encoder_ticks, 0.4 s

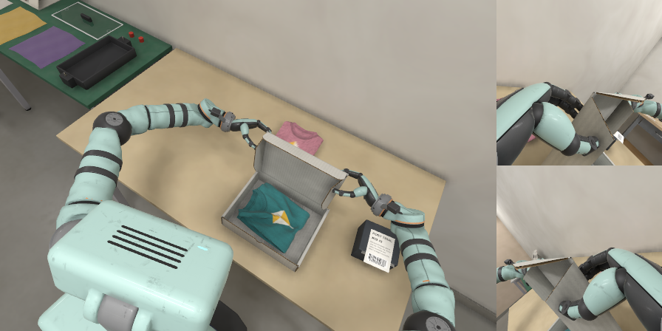R joints 87 58 -90 65 -3 64 138, 604 -125 1042, -43 88 -18, 90 44 3, 38, tips 13 15 104, 18 65 105, 3 66 105. L joints 89 61 -94 71 4 58 136, 598 122 1042, -39 -90 -18, -91 40 -3, 39, tips 12 -14 104, 18 -66 105, 3 -65 105. Torso joints 219. Base. Camera 104 -119 1745, 48 27 -84, 56 -83 5
3033,2710,1026,2789,2014,2779,3616,38,13,15,104,18,65,105,3,66,105,3058,2739,979,2856,2097,2712,3595,39,12,-14,104,18,-66,105,3,-65,105,219,0,0,2048

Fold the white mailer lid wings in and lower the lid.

3001,2756,1060,2876,2034,2723,3553,40,13,13,105,18,66,105,3,66,105,3028,2773,1016,2934,2114,2656,3523,19,13,-21,104,18,-61,105,3,-62,105,219,0,0,2048
